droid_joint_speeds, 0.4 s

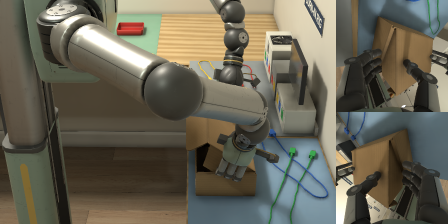R joints 95 52 -123 109 -36 20 -109, 446 -135 114, -13 59 -80, -27 -80 -54, 49, tips 0 -35 145, 23 32 146, 0 32 147, -23 31 146. L joints 96 47 -125 110 -32 19 -104, 445 101 114, -14 -58 -80, 28 -80 53, 50, tips 0 36 146, 23 -32 146, 0 -32 147, -23 -32 146. Torso joints 795. Base. Camera 336 -1308 943, -4 86 -50, 100 4 -2

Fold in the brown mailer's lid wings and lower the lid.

[0.01, -0.02, 0.00, 0.00, -0.03, 0.00, -0.01, 0.63, 0.000, 0.000, 0.000, 0.000, 0.000, 0.000, 0.000, 0.000, 0.000, 0.000, 0.000, 0.000, 0.01, -0.01, 0.00, 0.00, -0.02, 0.00, 0.01, 0.73, 0.000, -0.003, 0.000, 0.000, 0.000, 0.000, 0.000, 0.000, 0.000, 0.000, 0.000, 0.000, 0.000, 0.000, 0.000, 0.000]
